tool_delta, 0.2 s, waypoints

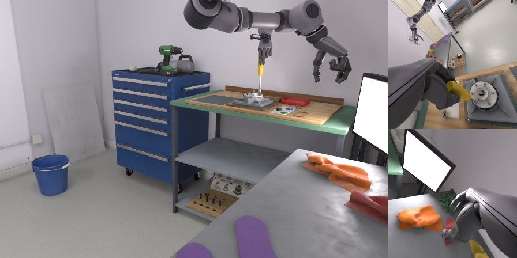R 444 123 1011, 0 100 0, 100 0 -2, 53, tips 15 13 124, 24 81 125, 5 81 126, -11 40 66, -27 38 59. L 401 135 1840, 3 100 -2, 21 1 98, 19, tips 15 -28 124, 22 -63 126, 5 -59 125, -12 -43 56, -28 -40 51. Base. Camera 1243, 0 29 96, 100 -1 0

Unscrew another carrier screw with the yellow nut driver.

R500500500500500500501t501499500i500500500m500500500r500500500l500500500 L500500504499499480485t505462483i498527488m500512494r500500500l500500500 B500500500
